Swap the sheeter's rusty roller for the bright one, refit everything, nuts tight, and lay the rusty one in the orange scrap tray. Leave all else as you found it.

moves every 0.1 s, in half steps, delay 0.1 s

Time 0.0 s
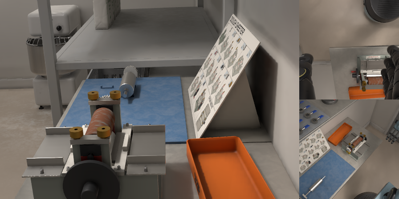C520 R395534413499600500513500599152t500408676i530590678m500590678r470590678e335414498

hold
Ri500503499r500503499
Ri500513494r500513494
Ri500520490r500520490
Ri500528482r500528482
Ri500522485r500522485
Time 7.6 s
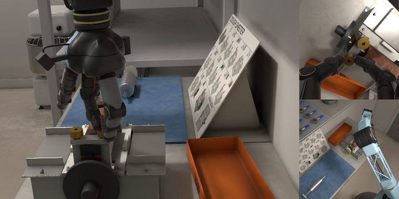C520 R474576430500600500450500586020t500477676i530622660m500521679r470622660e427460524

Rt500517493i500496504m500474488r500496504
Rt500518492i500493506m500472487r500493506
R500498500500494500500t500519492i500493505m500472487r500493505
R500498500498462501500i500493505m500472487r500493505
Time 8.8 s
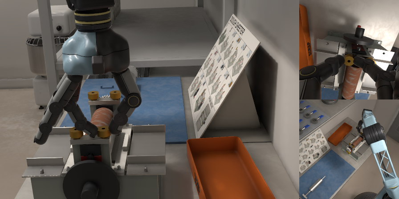C520 R474576430499600500401500483017t500478675i530607671m500519678r470607671e419452515

R498496501499404498500i500496502r500496502
R498496501499404498500i500495503r500495503
R498496501500402500500i500494503r500494503
R497496500500402500500
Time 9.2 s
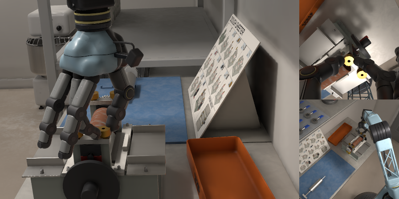C520 R474576430500600500436500423017t500478675i530603673m500519678r470603673e413448509

R497496500500402500500
R497496500500404497500i500497501r500497501
R497496500500404497500i500497501r500497501
R497494500500402500500
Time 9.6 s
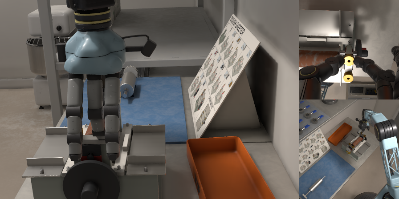C520 R474577430500600500502500400017t500478675i530597675m500519678r470597675e408446503

R497494500498402501500
R497494500500404500500
R497494500500404500500
R497494500500402500500
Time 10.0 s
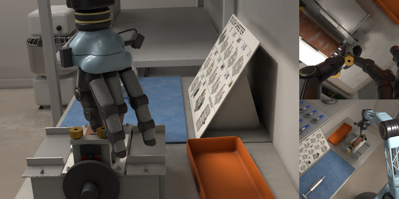C520 R474577430500600500568500426017t500479675i530595676m500519678r470595676e402444496

R497494500499402498500
R497494497500402500500
R497494497500402500500
R497494497500402500500
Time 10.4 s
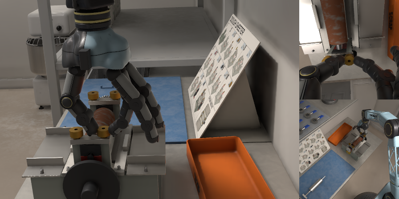C520 R474577430500600500599500490017t500479675i530595676m500519678r470595676e397444489

R496494498499404498500
R497494497499404498500
R497494497500404500500
R497494497500402500500
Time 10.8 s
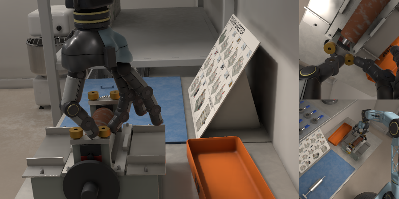C520 R474577430501600500582500558017t500479675i530595676m500519678r470595676e392444483

R497494497498402501500
R497494497497402500500
R497494497499404498500
R497494497500404500500
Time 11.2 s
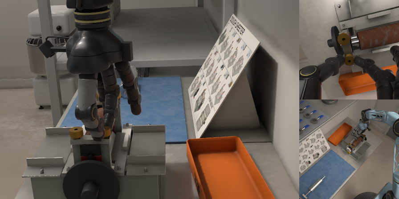C520 R474577430500600500523500597017t500479675i530595676m500520678r470595676e387446476

R497494497500402500500
R499494498500402500500
R496494498499402498500
R496496498499402498500
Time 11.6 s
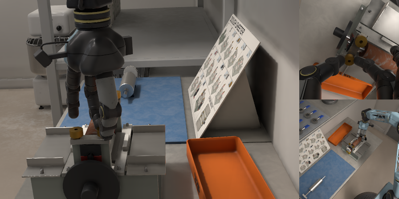C520 R474576430500600500453500588017t500479675i530595676m500520678r470595676e382449469

R496494498500406500500t500514494i500499500m500474489r500499500
R496496498500436500500t500506498m500489496
R496496498500474500500t500500499i500501500m500501500r500501500
R497496500t500499500i500501500r500501500
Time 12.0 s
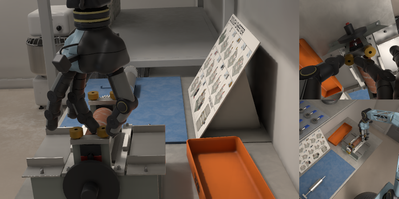C520 R474576430501600500413500550018t500479675i530594676m500520678r470594676e377452463

Rm500501500
Rt500499500m500501500
Rt500498500m500502500
R498502501500500500500t500493500i500507497m500506499r500507497
Rt500492500i500517491m500505499r500517491
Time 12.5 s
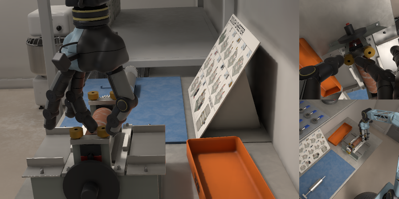C520 R474576430500600500413500550021t500477675i530596676m500522679r470596676e377452463

R500500500t500494500i500522486r500522486
Rt500498500i500519487m500501500r500519487
hold
Ri500508493r500508493
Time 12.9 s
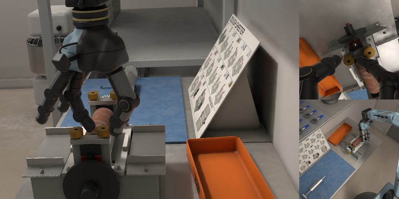C520 R474576430500600500413500550033t500470676i530616664m500527678r470616664e377452463

Ri500504496
Ri500503497r500503497
R500500500500502500500
R500494500500516500500
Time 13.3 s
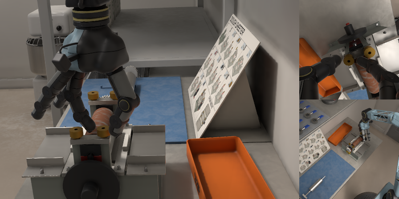C520 R474576430500600500413500550032t500471676i530623658m500527678r470623658e377452463

R500486500500534500500i500501499
R498484501500560500500
R500490503500582500500
R501496502501592502500
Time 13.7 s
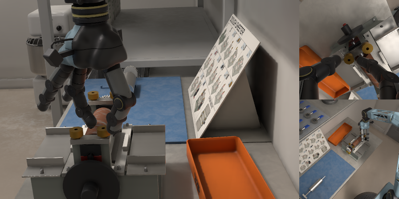C520 R474574430500600500428500570032t500471676i530624657m500527678r470624657e378449465

R501498502501594502500
R500498500500596500500
R500498500500596500500
R501500502501596502500
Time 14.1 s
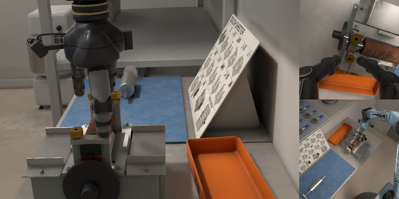C520 R474573430500600500489500599032t500471676i530625657m500527678r470624657e383446473

R503500500501596502500
R500500500500594500500
R498498501500594500500
R498500501500594500500
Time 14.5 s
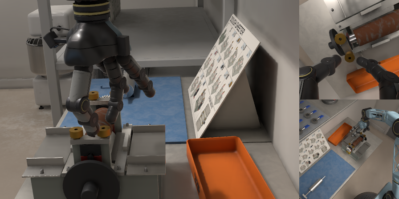C520 R474573430500600500557500582032t500471676i530625657m500527678r470624657e388444479

R501500502500596500500
R501500502501596502500
R500498500501594502500
R500500500500594500500
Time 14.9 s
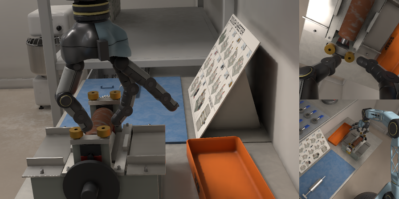C520 R474573430500600500597500526032t500471676i530625657m500527678r470624657e393443486

R498500501500596500500
R500500503500596500500
R500500500500594500500
R500500500500594500500
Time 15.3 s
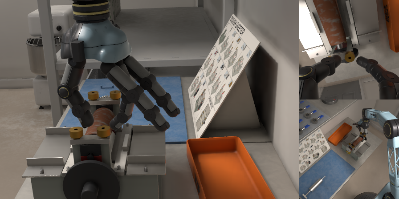C520 R474573430500600500590500457032t500471676i530625657m500527678r470624657e398443493

R501500502502588499500
R501500502500556500500
R500500500500520500500
R500500500500502500500
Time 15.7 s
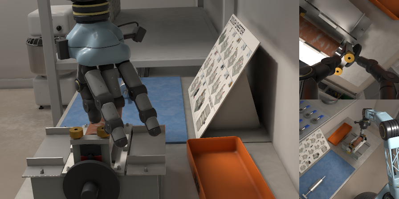C520 R474573430500600500551500414032t500471676i530625657m500527678r470624657e402443498

R499500498
R500500500500506500500
R500500500501538502500
R500500500501574502500
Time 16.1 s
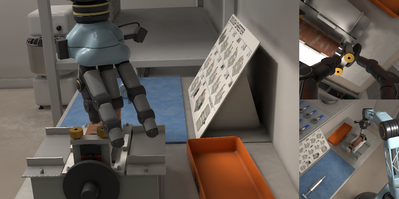C520 R474573430500600500548500412032t500471675i530625657m500527678r470624657e402443498

R501500502500594500500
R500500503500598500500
R498500501500596500500
R500502500501596502500
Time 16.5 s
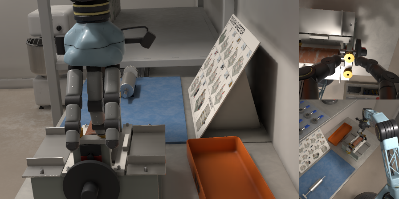C520 R474573430500600500488500401032t500471675i530625657m500527678r470624657e407445504

R502500499501596502500
R502500499500596500500
R500502500500596500500
R498502501500596500500
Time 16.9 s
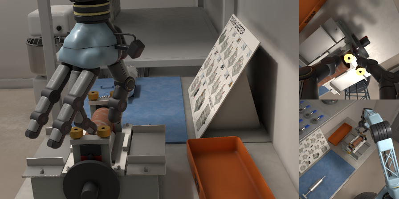C520 R474573430500600500426500432032t500471676i530625657m500527678r470624657e413447510

R500500500501596502500
R500500500501596502500
R500500500501596502500
R500500500500594500500
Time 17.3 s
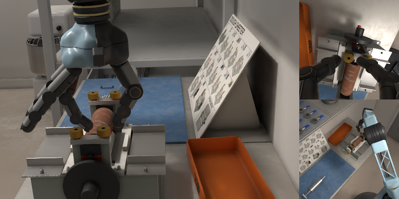C520 R474573430500600500400500497032t500471675i530625657m500527678r470624657e418451516

R500502500500592500500
R499502498501592502500
R500502500501588502500
R500506500500570500500
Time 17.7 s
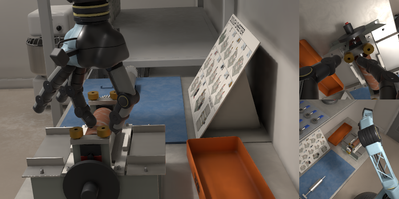C520 R474573430500600500421500562032t500471675i530625657m500527678r470624657e423456522

R500514500500546500500
R499516498500522500500
R500512500t500501500m500499500
R498504501500500500500t500504500m500496500
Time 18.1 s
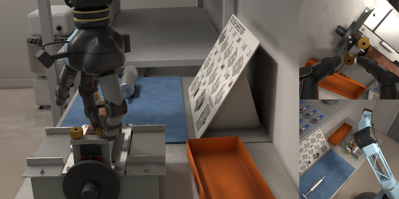C520 R474576430500600500450500586032t500471676i530625657m500527678r470624657e427459524

hold
Rt500504500m500496500
Rt500504500m500496500
Rt500504500m500496500
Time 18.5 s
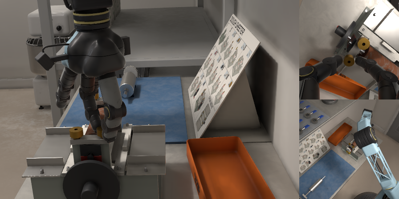C520 R474576430500600500450500586025t500475675i530625657m500523678r470624657e427460524

Rt500504500m500496500
Rt500502499i500499501m500495498
Rt500509497i500495504m500484494r500494505
Rt500516493i500493506m500474488r500493506
R500500500500494500500t500518493i500492506m500472488r500492506
R502500499500462500500t500518493i500492506m500472488r500492506
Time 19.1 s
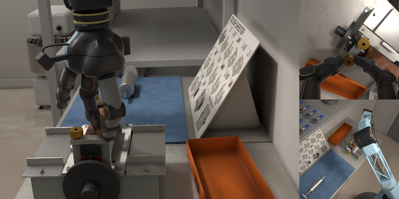C520 R474576430500600500450500586019t500477675i530621660m500520677r470620660e427460524

R503498500500428500500i500492506r500492506
R501498502499410498500i500492505m500473488r500492505
R501498502499406498500i500492505r500492505
R501498502499404498500i500492505r500492505
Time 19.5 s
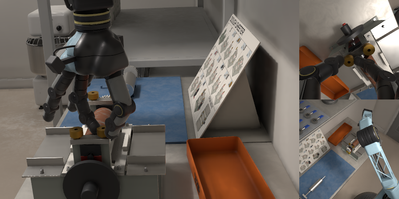C520 R474576430500600500418500557018t500478675i530612667m500519677r470611667e424456521

R501498502500404500500i500492505r500492505
R500496503500406500500i500492504r500492505
R500498503499404498500i500492504r500492504
R500496503499402498500i500493504
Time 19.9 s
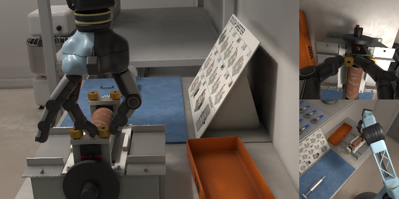C520 R474576429499600500400499492018t500478675i530602672m500519677r470602673e419452515

R498496504499400498500
R497496503500400500500i500496502r500497501
R497496503500402500500
R498496501500402500500
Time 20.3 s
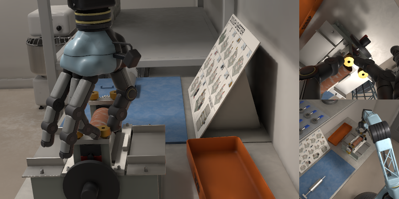C520 R474576430500600499431499428018t500478675i530596676m500519677r470596676e413448509

R497496503502402499500
R496496501502402499500
R496496501500402500500
R496496501499400498500
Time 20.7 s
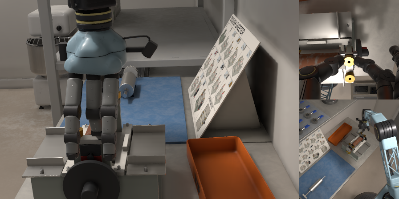C520 R475577430500600500495500400018t500478675i530594676m500519677r470594676e408446502

R496496501499400498500
R496494498500402500500
R496494498500402500500
R496496498500402500500
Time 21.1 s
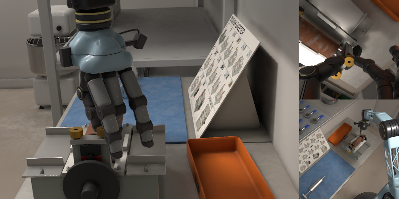C520 R475577430500600500562500422018t500478675i530594676m500519677r470594676e402444496

R496494498500402500500
R497494497500402500500
R497494497500402500500
R497494497499402498500
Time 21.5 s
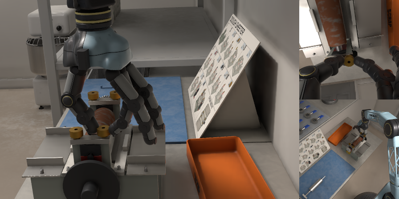C520 R474577431500600500598500482018t500478675i530594676m500519677r470594676e397444489

R499494496499400498500
R499494496499400498500
R499494496498402501500
R500494497497402500500
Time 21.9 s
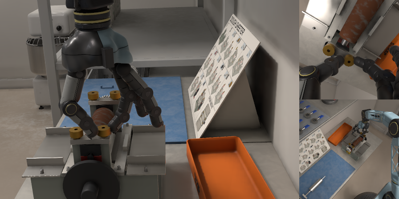C520 R474577431500600500586500552018t500478675i530594676m500519677r470594676e391445482

R500494497499402498500
R500494497500402500500
R502494496500402500500
R502494499499402498500
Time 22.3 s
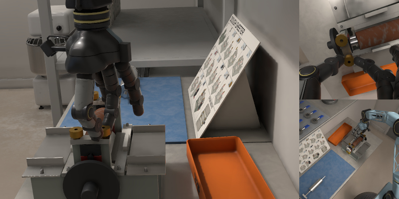C520 R474577430500600500531500595018t500478675i530594676m500519677r470594676e386446475

R502494499499402498500
R502494499499400498500
R502494499499402498500
R500494500499404498500
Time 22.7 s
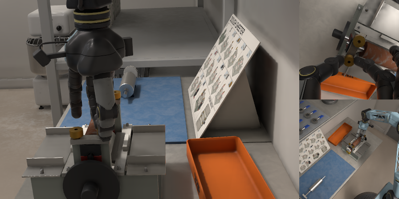C520 R474577430500600500460500592018t500478675i530594676m500519677r470594676e381449468

R501494502500408500500t500515494m500477490
R501494502500436500500t500506498m500490497
Rt500500499m500501500
Rt500499500
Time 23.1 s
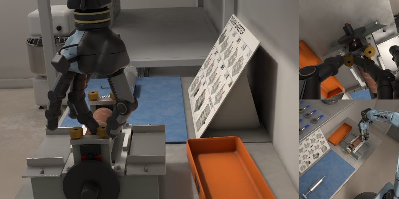C520 R474577430499600500414499551018t500478675i530594676m500519678r470594676e377452462

Rm500501500
Rt500499500
R498500501500500500500t500498500m500501500
Rt500496499m500504499
hold
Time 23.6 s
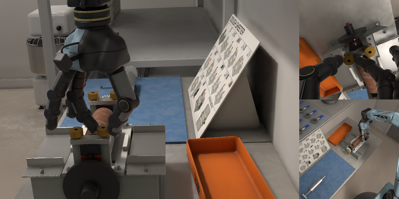C520 R474576430500600500413500550023t500475676i530594676m500522678r470594676e377452462

Rt500498500i500502499r500502499
Ri500515492m500502500r500515492
Rt500499501i500520489m500501501r500520489
Ri500518490r500517490
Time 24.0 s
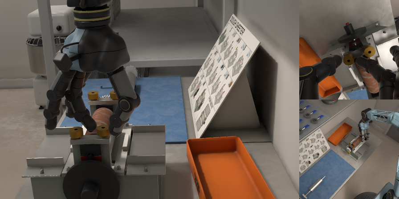C520 R474576430500600500413500550030t500472675i530597675m500525677r470598675e377452462

Ri500515490r500515490
Ri500512491r500512491
R500498500i500509492
R500492500500516500500i500506495r500505495
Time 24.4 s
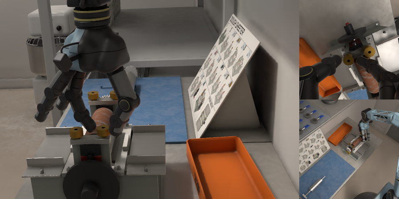C520 R474576430500600500413500550031t500471676i530619662m500526678r470619662e377452462

R500486500500538500500
R500484500500566500500
R500488500500586500500
R500494500500596500500
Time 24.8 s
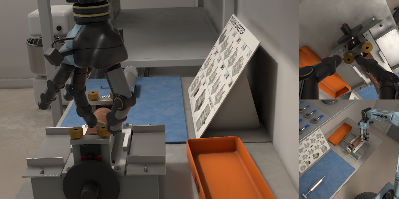C520 R474574430500600500429500571031t500471676i530625657m500526678r470624657e378450465

R501498502500596500500
R500498500501596502500
R500500500501598502500
R500500500500598500500
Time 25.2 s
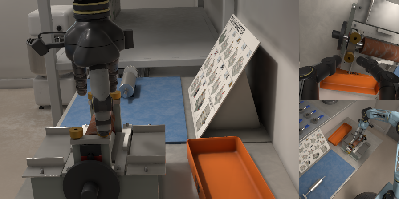C520 R474573430500600500492500600031t500471676i530625657m500526678r470624657e383446473

R501500502500596500500
R500498500500596500500
R500500500500598500500
R498500501501598502500
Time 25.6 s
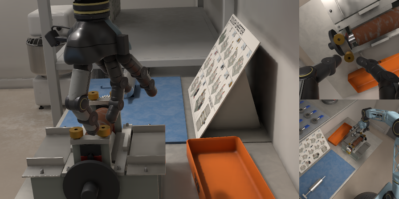C520 R474573430500600500560500580031t500471676i530625657m500526678r470624657e388444480

R498500501501596502500
R500500500500596500500
R500500500500596500500
R500500500500598500500
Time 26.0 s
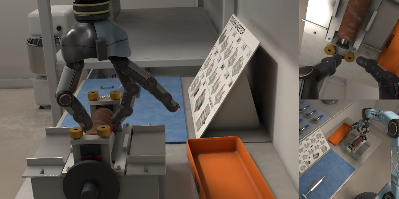C520 R474573430500600500598500520031t500471676i530625657m500526678r470624657e393443486

R500500500500598500500
R500500500500596500500
R500498500500596500500
R501500502503596500500
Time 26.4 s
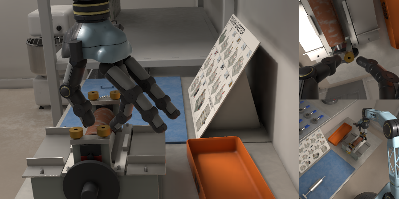C520 R474573430500600500587500451031t500471676i530625657m500526678r470624657e398443493

R501500502503598500500
R500500500500598500500
R498500501500596500500
R498502501501596502500
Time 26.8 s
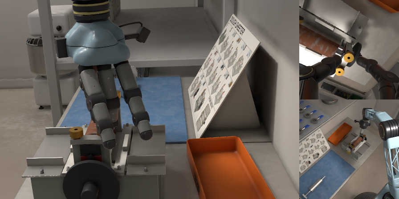C520 R474573430500600500532500405031t500471676i530625657m500526678r470624657e403444499

R499502498501598502500
R502502499501598502500
R501500502500596500500
R500500500500596500500
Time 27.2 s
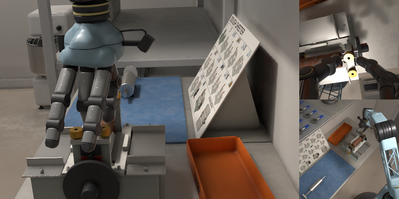C520 R474573430500600501462501408031t500471676i530625657m500526678r470624657e409446506

R498500501501596502500
R500500500501598502500
R502500499501596502500
R500500500501594502500
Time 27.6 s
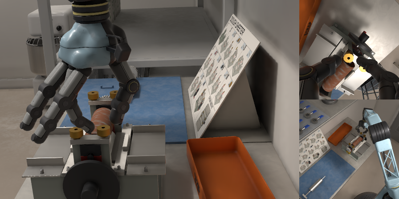C520 R474573430500600500410500456031t500471676i530625657m500526678r470624657e414448512

R500502500501592502500
R500502500498592501500
R498502501498592501500
R498504501501592502500
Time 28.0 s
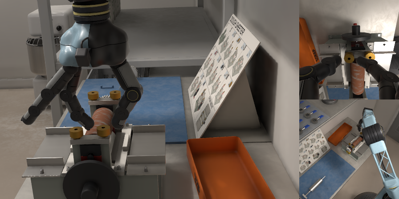C520 R474573430500600500403500523031t500471676i530625657m500526678r470624657e420452518

R499508498501592502500
R502514499501580502500
R501516502500562500500t500501500m500499500
R500510500500536500500t500504500m500495500
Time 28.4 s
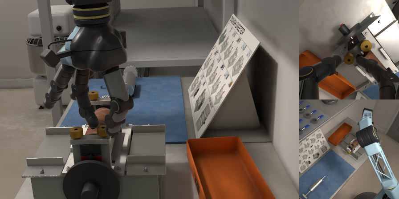C520 R474574430500600500437500577031t500471676i530625657m500526678r470624657e425458523

R499504498t500505500
Rm500495500
Rt500504500m500495500
Rt500504500m500495500
